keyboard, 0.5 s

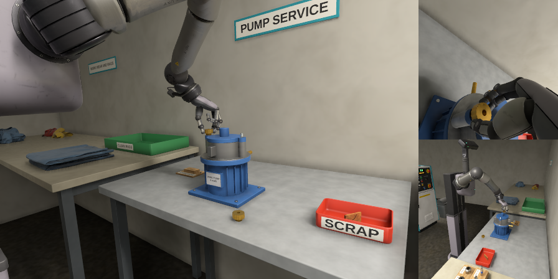R -8 92 793, 0 100 0, 92 0 39, 21, tips 13 22 104, 20 56 105, 4 56 105, -8 34 51. Base. Camera 292, -1 15 99, 100 5 0

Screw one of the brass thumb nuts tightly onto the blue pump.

> a1 e63 x15 ring 0 1 -4
